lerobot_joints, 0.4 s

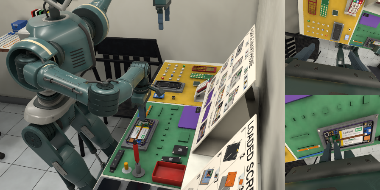R joints 84 21 -100 111 -99 82 -88, 355 -26 48, -1 -1 -100, 0 -100 1, 10. L joints -12 122 30 110 125 -92 33, 365 337 320, 0 0 -100, 0 -100 0, 110. Torso joints 367. Base. Camera 698 -992 759, -28 81 -51, 95 29 -7
{"right_j1.pos": 84.3, "right_j2.pos": 20.5, "right_j3.pos": -99.9, "right_j4.pos": 110.9, "right_j5.pos": -98.9, "right_j6.pos": 81.7, "right_j7.pos": -88.3, "right_grip.pos": 9, "left_j1.pos": -12.4, "left_j2.pos": 122.3, "left_j3.pos": 30.1, "left_j4.pos": 110.1, "left_j5.pos": 124.6, "left_j6.pos": -92.0, "left_j7.pos": 32.9, "left_grip.pos": 100, "t1.pos": 367.2, "forward.pos": 0.0, "left.pos": 0.0, "turn_left.pos": 0.0}

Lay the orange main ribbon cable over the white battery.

{"right_j1.pos": 82.8, "right_j2.pos": 5.5, "right_j3.pos": -98.5, "right_j4.pos": 101.3, "right_j5.pos": -98.6, "right_j6.pos": 82.6, "right_j7.pos": -83.0, "right_grip.pos": 9, "left_j1.pos": -12.4, "left_j2.pos": 122.3, "left_j3.pos": 30.1, "left_j4.pos": 110.1, "left_j5.pos": 124.6, "left_j6.pos": -92.0, "left_j7.pos": 32.9, "left_grip.pos": 100, "t1.pos": 367.2, "forward.pos": -0.1, "left.pos": 0.0, "turn_left.pos": 0.0}
